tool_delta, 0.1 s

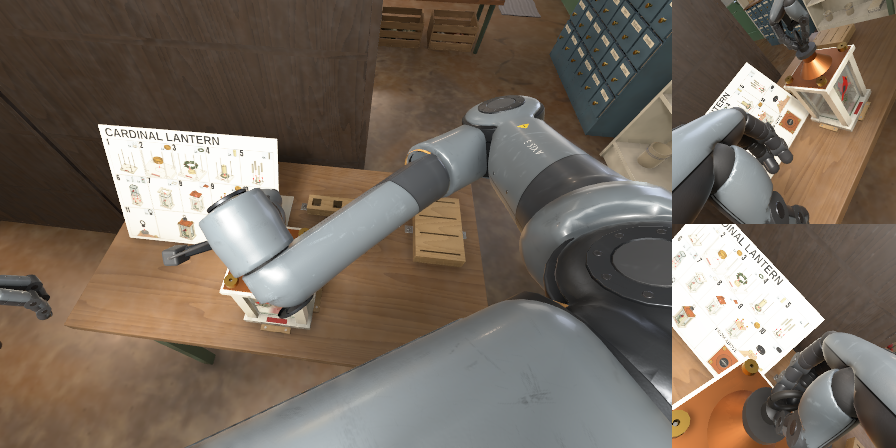R -126 464 272, 0 100 1, -16 -1 99, 9, tips 12 37 120, 25 62 123, 6 64 123, -13 41 61. L -433 427 111, 0 100 -1, -60 -1 -80, 45, tips 17 -16 123, 26 -77 125, 6 -77 125, -13 -40 66. Base. Head -23 57. Camera 1595, 0 84 54, 100 0 0

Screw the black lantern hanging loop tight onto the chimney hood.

R497500506501499483536t505476503i502518501m500512501r500499505 L500498500500500500500t500500500i501500500m500500500r500500500 B500500500
